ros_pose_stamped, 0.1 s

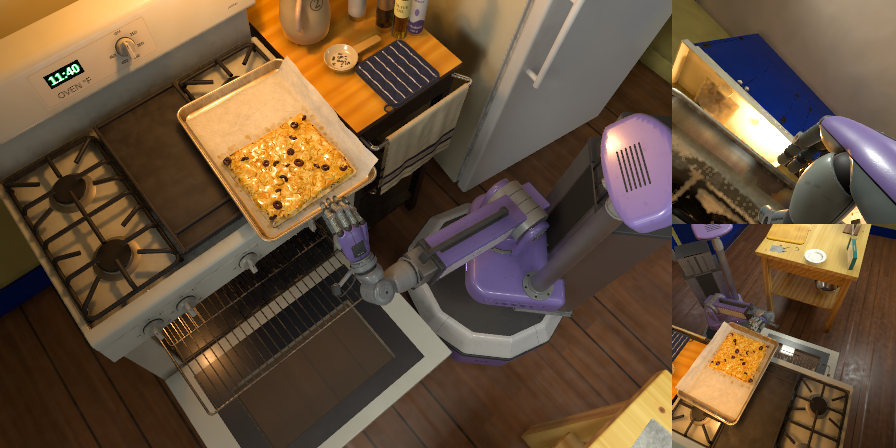R 570 183 963, 65 -76 3, -1 3 100, 47, tips 15 17 122, 21 78 123, 4 78 123, -12 78 119, -28 80 107. Camera 487 747 2111, 4 -42 -91, -99 -11 0
pose: {position: {x: 0.5698, y: 0.1833, z: 0.9625}, orientation: {x: 0.654, y: 0.245, z: 0.245, w: 0.673}}
gripper: {position: 0.0466}
thumb: {thumb_x: 0.0147, thumb_y: 0.0167, thumb_z: 0.1218}
index: {index_x: 0.0209, index_y: 0.0784, index_z: 0.1228}
middle: {middle_x: 0.0038, middle_y: 0.0783, middle_z: 0.1226}
ring: {ring_x: -0.0121, ring_y: 0.0784, ring_z: 0.1194}
little: {little_x: -0.0277, little_y: 0.0803, little_z: 0.1067}

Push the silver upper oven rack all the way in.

pose: {position: {x: 0.5544, y: 0.2188, z: 0.9574}, orientation: {x: 0.659, y: 0.255, z: 0.246, w: 0.664}}
gripper: {position: 0.0468}
thumb: {thumb_x: 0.0148, thumb_y: 0.0165, thumb_z: 0.1225}
index: {index_x: 0.0208, index_y: 0.0787, index_z: 0.1228}
middle: {middle_x: 0.0042, middle_y: 0.0778, middle_z: 0.1227}
ring: {ring_x: -0.0121, ring_y: 0.0786, ring_z: 0.1194}
little: {little_x: -0.0277, little_y: 0.0812, little_z: 0.1062}
